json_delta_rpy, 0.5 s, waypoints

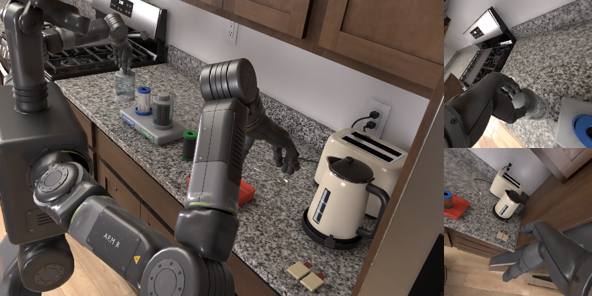R 339 -343 1272, 0 0 -100, 100 0 0, 96, tips 15 -12 123, 21 106 124, 4 106 125, -13 107 122, -28 104 102. L 435 677 1091, 0 0 -100, -52 -86 0, 32, tips 15 -24 124, 21 -71 125, 3 -71 126, -13 -65 122, -28 -66 109. Base. Camera -100 -848 1702, 49 71 -51, 85 -51 11

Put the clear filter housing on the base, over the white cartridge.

{"right": {"position": {"x": -0.1, "y": -0.7, "z": -0.2}, "rotation": {"roll": 0.0, "pitch": 0.1, "yaw": 0.0}}, "left": {"position": {"x": 2.0, "y": -11.5, "z": 105.7}, "rotation": {"roll": 0.2, "pitch": 0.1, "yaw": 8.0}, "grip": 0.17, "thumb": {"thumb_x": 4.0, "thumb_y": -38.0, "thumb_z": -15.5}, "index": {"index_x": -1.4, "index_y": 24.0, "index_z": -7.5}, "middle": {"middle_x": 1.0, "middle_y": 13.4, "middle_z": -5.0}, "ring": {"ring_x": 0.0, "ring_y": 0.1, "ring_z": 0.0}, "little": {"little_x": 0.1, "little_y": -0.2, "little_z": 0.0}}}
